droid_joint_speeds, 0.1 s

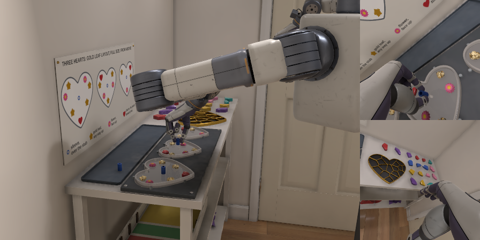R joints 9 118 -5 117 99 -47 30, 472 -410 295, 0 0 -100, 100 0 0, 96, tips 15 -12 123, 21 106 124, 4 106 125, -13 107 122, -28 104 102. L joints 71 33 -91 110 37 -97 110, 533 133 43, 0 0 -100, -84 -54 0, 2, tips 15 -34 125, 16 -57 126, 7 -44 68, -10 -41 61, -21 -40 55. Torso joints 683. Base. Camera -336 964 456, 69 -67 -27, -70 -72 0

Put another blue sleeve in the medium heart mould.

[0.00, -0.01, 0.00, -0.01, 0.00, 0.00, -0.01, 0.00, 0.000, 0.000, 0.000, 0.000, 0.000, 0.000, 0.000, 0.000, 0.000, 0.000, 0.000, 0.000, 0.000, 0.000, 0.000, -0.01, -0.02, 0.00, 0.00, -0.01, -0.01, 0.01, 1.00, 0.000, 0.000, 0.000, 0.000, 0.000, 0.000, 0.000, 0.000, 0.000, 0.000, 0.000, 0.000, 0.000, 0.000, 0.000, 0.000, 0.000, 0.000, 0.00]
